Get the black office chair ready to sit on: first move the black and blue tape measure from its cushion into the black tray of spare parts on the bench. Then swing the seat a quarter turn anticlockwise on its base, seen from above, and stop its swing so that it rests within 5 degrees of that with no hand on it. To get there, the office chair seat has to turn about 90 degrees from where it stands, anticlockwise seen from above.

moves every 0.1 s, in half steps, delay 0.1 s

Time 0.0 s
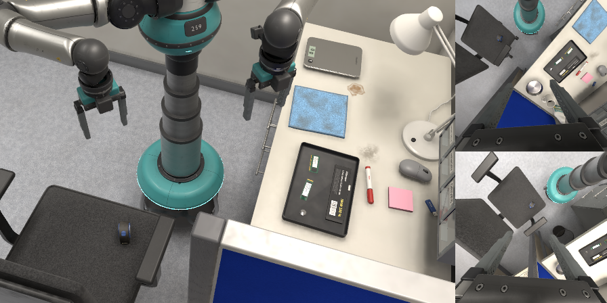C556 R448736420500600500587500549080e392688455 L539710421500600499587501550080e560664484

hold
R500504500 L500504500
R500514500e500514500 L500514500e500514500
R500526500e500528500 L500528500e500528500
R500538500e500538500 L500540500e500538500
R500548500e500546500 L500548500e503544501
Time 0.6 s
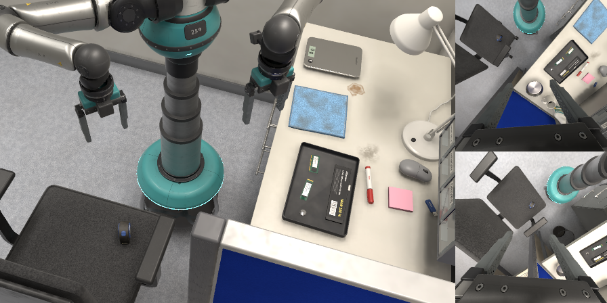C556 R448740420500600500587500549080e391691455 L539715421500600499587501550080e560667484

R500552500e499550498 L500550500e504546500
R500546500e500546500 L500544500e502542499
R500540500e500540500 L500538500e500540500
R500538500e500540500 L500540500e500540500
R500538500e500540500 L500540500e500540500
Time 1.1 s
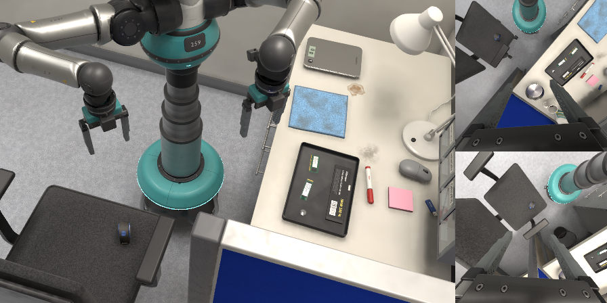C556 R448753420500600500587500549080e391704455 L539727421500600499587501550080e561678484

R500540500e500540500 L500540500e500540500
R500540500e500540500 L500538500e500540500
R500536500e500538500 L500538500e498538501
R500538500e500540500 L500540500e498540501
R498542501e500542500 L500542500e500542500
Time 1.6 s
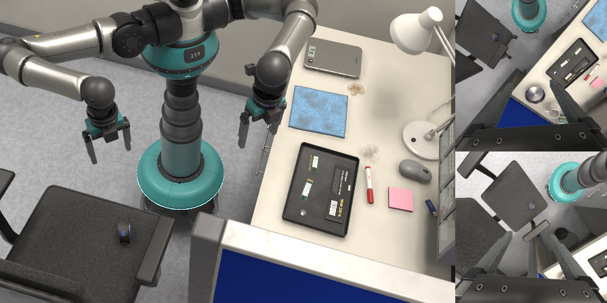C556 R448764420500600500587500549080e391715455 L539738421500600499587501550080e561689484

R500540500e500540500 L500540500e500540500
R500532500e501532502 L500530500e496536500
R500520500e501520502 L500518500e496528500
hold
hold
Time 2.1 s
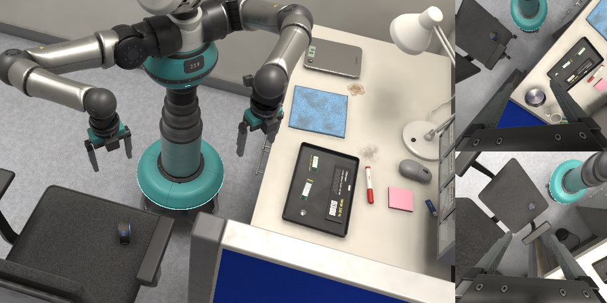C556 R448772420500600500587500549080e391724455 L539746421500600499587501550080e560700484

hold
hold
hold
R498516501499496498500e495506507 L507502510
R496534502497490495500e485494525 L512502521
R493556503496482491500e484470541 L520500533
